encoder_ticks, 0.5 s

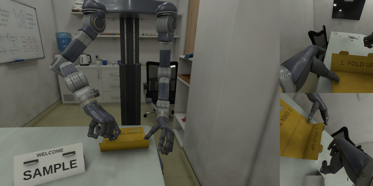R joints 48 42 -83 74 62 -46 -59, 548 -144 85, 29 -11 -95, 34 94 -1, 27, tips 16 18 106, 16 76 107, 6 44 74, -10 41 66, -21 39 59. L joints -50 -2 33 63 5 11 43, 518 52 25, 49 -59 -64, -87 -36 -34, 96, tips 27 13 123, 21 -106 124, 4 -106 125, -13 -107 122, -28 -104 102. Torso joints 661. Base. Camera 1019 -70 421, -94 12 -31, 13 99 1
2600,2531,1105,2891,2750,1521,1372,27,16,18,106,16,76,107,6,44,74,-10,41,66,-21,39,59,1477,2028,2426,2767,2103,2170,2539,96,27,13,123,21,-106,124,4,-106,125,-13,-107,122,-28,-104,102,661,0,0,2048

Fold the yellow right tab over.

2714,2476,1031,2966,2704,1519,1367,27,16,17,106,15,76,108,6,43,75,-10,41,67,-22,40,59,1484,2038,2426,2721,2095,2210,2503,96,-3,19,117,21,-106,124,4,-106,125,-13,-107,122,-28,-104,102,660,0,0,2048
